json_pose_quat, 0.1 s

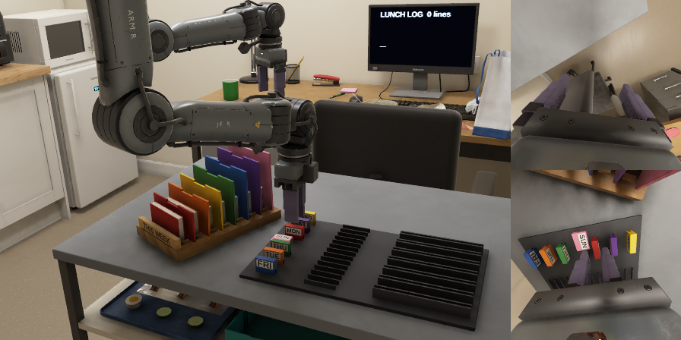R 364 -138 908, -1 0 -100, 77 64 0, 24. L 555 349 1048, 0 0 -100, 0 100 0, 94. Base. Camera -128 -1056 1410, 38 85 -36, 91 -42 -4
{"right": {"position": [0.364, -0.138, 0.908], "rotation": [0.003, -0.427, -0.904, 0.001], "gripper": 0.024}, "left": {"position": [0.555, 0.349, 1.048], "rotation": [0.000, 0.000, 1.000, 0.000], "gripper": 0.094}, "base": [0.000, 0.000, 0.000]}

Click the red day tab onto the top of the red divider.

{"right": {"position": [0.364, -0.138, 0.905], "rotation": [0.001, -0.427, -0.904, 0.001]}, "left": {"position": [0.555, 0.350, 1.048]}}
